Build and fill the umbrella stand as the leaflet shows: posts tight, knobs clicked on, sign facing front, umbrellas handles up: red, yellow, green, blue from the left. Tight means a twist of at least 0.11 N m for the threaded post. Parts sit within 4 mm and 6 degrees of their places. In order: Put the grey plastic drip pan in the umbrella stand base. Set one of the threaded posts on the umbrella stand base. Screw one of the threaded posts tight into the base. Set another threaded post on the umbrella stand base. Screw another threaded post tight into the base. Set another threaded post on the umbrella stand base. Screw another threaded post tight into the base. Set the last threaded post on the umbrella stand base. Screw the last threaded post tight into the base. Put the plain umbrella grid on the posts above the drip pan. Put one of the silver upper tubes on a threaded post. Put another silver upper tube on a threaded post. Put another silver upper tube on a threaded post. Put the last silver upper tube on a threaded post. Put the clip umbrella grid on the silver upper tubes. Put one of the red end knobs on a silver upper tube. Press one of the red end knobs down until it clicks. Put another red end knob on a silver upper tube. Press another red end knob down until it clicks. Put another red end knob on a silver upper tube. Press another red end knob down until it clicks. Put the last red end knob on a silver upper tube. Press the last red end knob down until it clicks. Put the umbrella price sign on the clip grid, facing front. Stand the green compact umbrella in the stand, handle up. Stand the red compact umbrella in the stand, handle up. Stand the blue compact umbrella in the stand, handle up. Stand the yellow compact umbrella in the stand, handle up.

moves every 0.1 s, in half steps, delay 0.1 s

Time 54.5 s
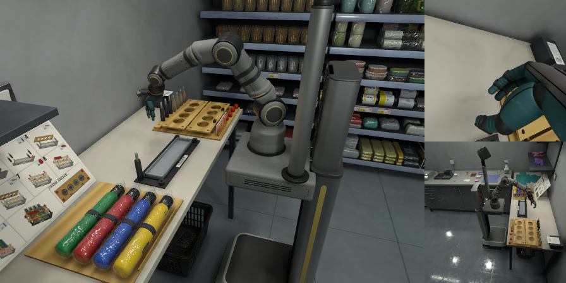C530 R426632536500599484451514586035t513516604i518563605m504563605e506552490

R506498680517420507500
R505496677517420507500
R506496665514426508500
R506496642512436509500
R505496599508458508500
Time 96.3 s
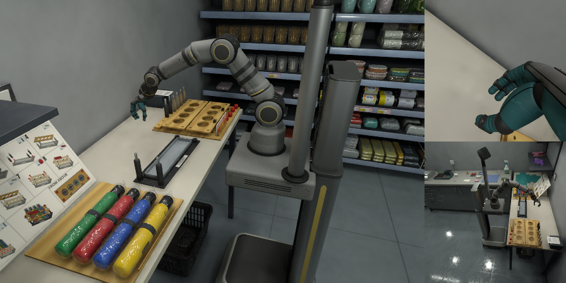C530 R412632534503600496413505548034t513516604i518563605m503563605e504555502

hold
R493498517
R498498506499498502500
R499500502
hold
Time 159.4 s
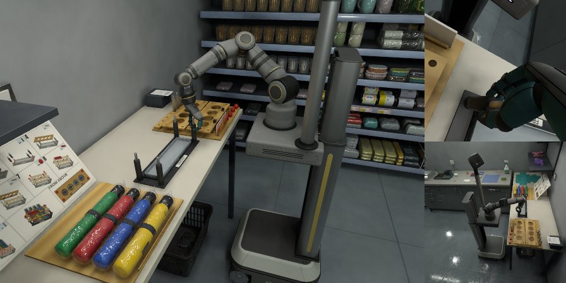C530 R471646535474594522571534439019t513523604i518555606m503553604e527566572

R499500498500548500500t502523492i499482493m501494498
R497500497500594500500
R495500497500630500500
R494500498500648500500i499483494
R494500500500654500500
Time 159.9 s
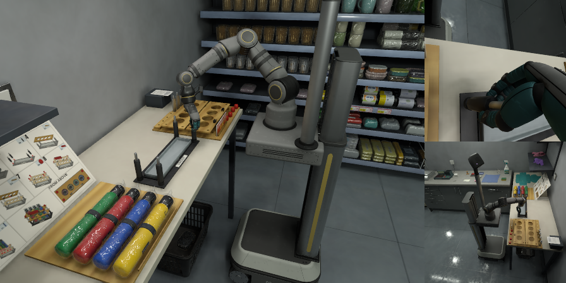C530 R470646534488594532533534412018t512522604i517554605m504552604e529563571

R494500500500656500500
R493500502499654502500
R495500503499654502500
R497500503499654502500t506524492i500485495
R497500505500656500500
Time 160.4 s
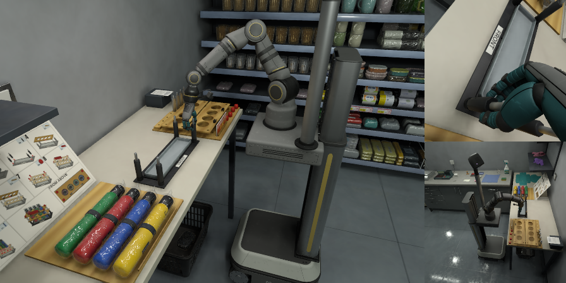C530 R470646535523594526438535430018t510522604i517553605m504552604e536552562

R499500504498656499500
R501500504499656502500t507523492m500495499
R503500503499654502500
R503500503500654500500t508522493i499486495
R504500501500656500500
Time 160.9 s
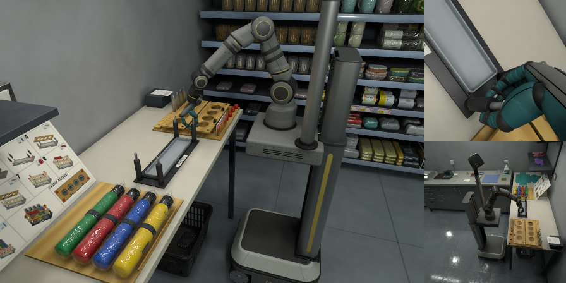C530 R470646536533594491409534523018t510523604i518553606m503552604e540545546

R504500501500656500500t508521493i499486495e484504469
R506500500502656501500t508520493m501495498
R505500497500654500500t508519494i499486495
R505500497500654500500t507518494
R505500495500654500500t507519494i498485495
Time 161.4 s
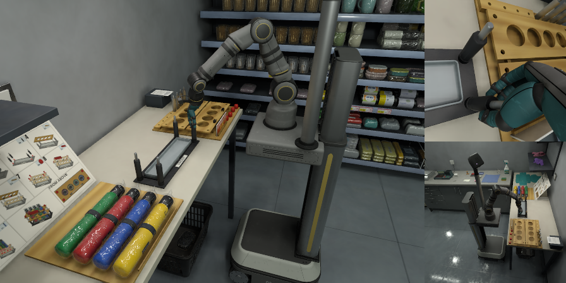C530 R471646536508594466478534591018t512524604i519555606m503553604e538546539

R503500495500656500500t507520493i498484494m500494498
R503500495501648498500i499483494
R502500494499606498500
R499500498498560499500t505521493i499482494
Rt504520493m501495498
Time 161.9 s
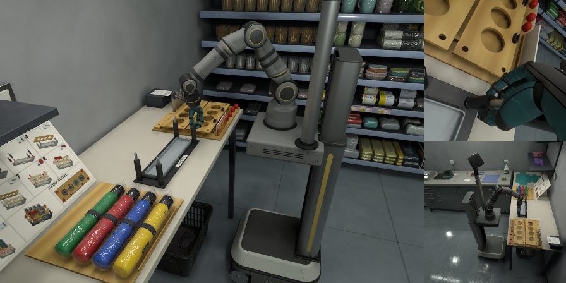C530 R471646535478594475562534571017t514524604i519555606m503552604e532549536

hold
Rt503519493i500483494m501496498
hold
R496500501t502509497i500491497m500498499
Rt500499500i499500500m499500500
Ri498501500m500501500
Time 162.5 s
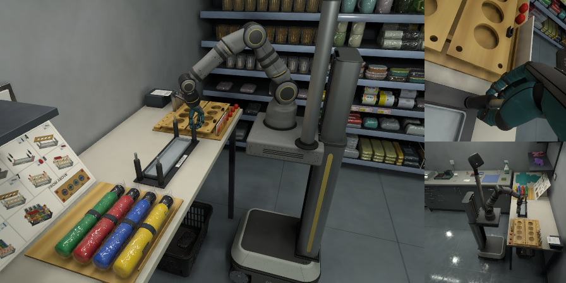C530 R471646535476594476567534566018t514523604i518557606m502552604e531550536

R496500501500498500500t500499500i499501500m500502500
Rt501498500i499502500m500502500
Rt501497500i499502500m500503500
Rt500495500i500504499m501507500
Rt499497500m501508501
Rt498498500i501502499m501505501
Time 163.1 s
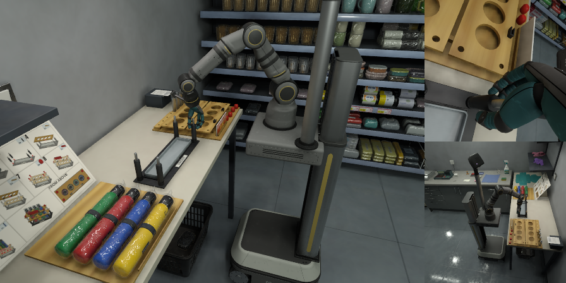C530 R470646535476594476567534567028t515519604i517561605m503558604e531550536

Ri501499500
R499500502500474500500m500499500
R497500503500428500500m500499500
R495500505500386500500
R495498505500360500500
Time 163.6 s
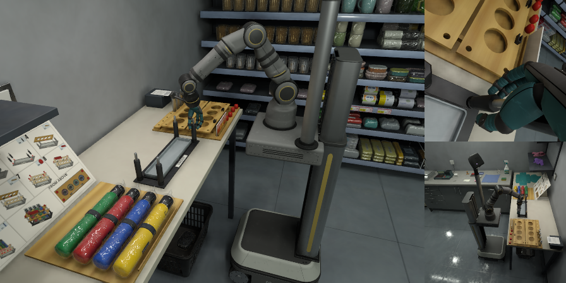C530 R470646535482594471551534579030t513518604i518561605m503561605e532549536

R493498502500350500500
R494498500500346500500
R494498498502346501500
R494500498502344501500
R495500497502344501500e520492534
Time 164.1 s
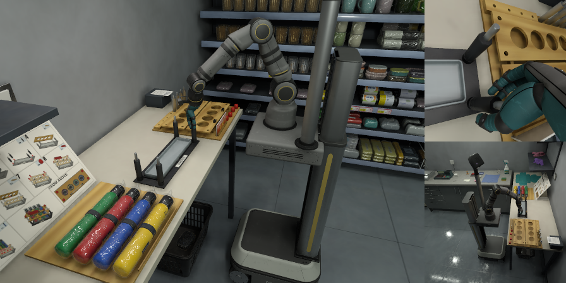C530 R470646535516594469456535583030t513518604i518561605m503561605e538546538

R495500495500346500500
R497498495500346500500
R499498496500346500500
R499498496499346502500
R499498496499346502500
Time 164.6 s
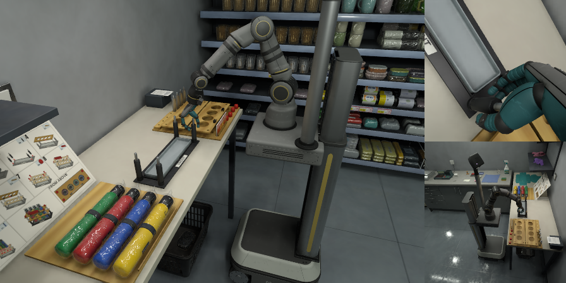C530 R470646535535594501406535500030t513518604i518561605m503561605e540545546

R501498496498344501500e481534588
R503498497498344499500
R505498497498344499500
R507498498498346499500
R506498500498346499500
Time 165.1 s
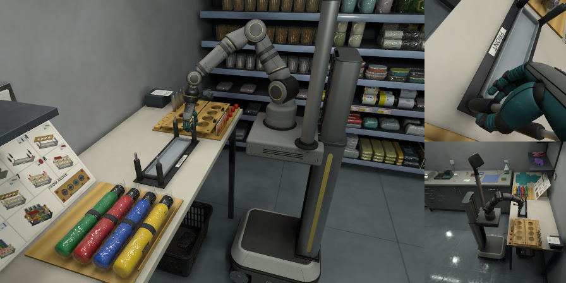C530 R470646534516594531457535417030t513518604i518561605m503561605e536552562

R506498502498346499500
R507500504500346500500
R507500506500346500500e464550526
R505500505500372500500t500504500i500495500m500495500
R503500505500418500500
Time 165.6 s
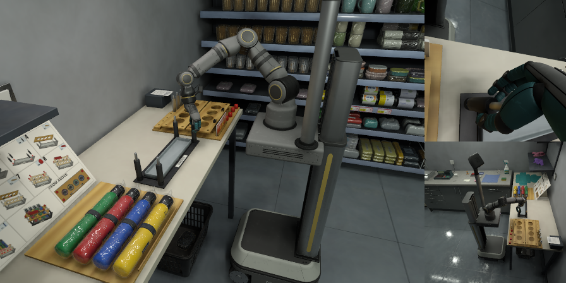C530 R471646535480594528554534423030t513518604i518561605m503560605e529562571

R501500502t500504500i500495500m500495500
R500498500500486500500t500504500i500495500m500495500
Ri500497499m500499499
R500500500t501512497i499492498m500497499
Rt501521493i499487496m500495498
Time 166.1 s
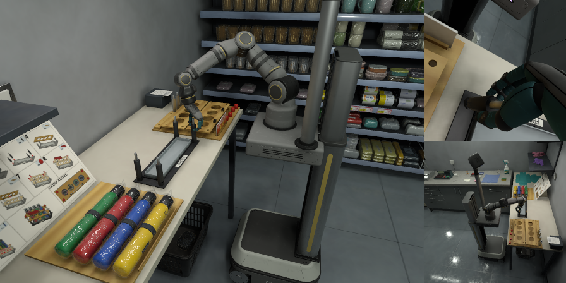C530 R471646535474594522572534439019t513522604i518555605m503553604e527565572

Rt502523492i499485495m500495498
R500500500500526500500t502524492i499483495m501494498
R497500497500572500500m501494498
R495500497500616500500t502520493i499486495
R493500496500640500500t502517495i500489497m500496499
R492500498500650500500t502519494i500488496
